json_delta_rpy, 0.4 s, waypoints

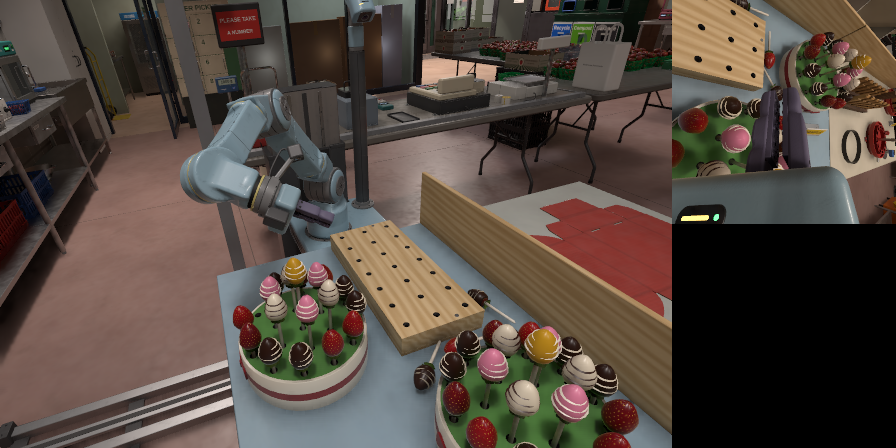R 629 -167 258, 35 83 -44, 63 14 77, 4. Base. Camera 1153 -314 556, -83 26 -50, 34 94 -7

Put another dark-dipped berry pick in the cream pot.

{"arm": {"position": {"x": 21.8, "y": 136.9, "z": -20.6}, "rotation": {"roll": -22.9, "pitch": 0.6, "yaw": 13.7}, "grip": 0.00}, "base": {"forward": 0.0, "left": -0.1, "turn_left": 0.0}}
